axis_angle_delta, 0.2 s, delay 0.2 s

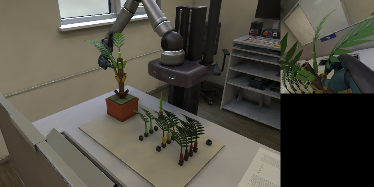R 301 -197 284, 1 91 -40, 100 2 7, 0, tips 16 36 124, 17 58 126, 6 45 63, -10 43 56, -22 42 51. Base. Camera 975 681 673, -63 -63 -45, -71 71 -1

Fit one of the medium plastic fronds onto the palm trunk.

position: -0.1 0.6 -1.0; gripper: 0.0; thumb: 0.1 1.2 -0.4; index: 0.2 -1.2 -0.4; middle: 0.0 0.0 0.0; ring: 0.0 -0.1 0.0; little: 0.1 -0.1 0.1
base: 0.0 0.0 0.0
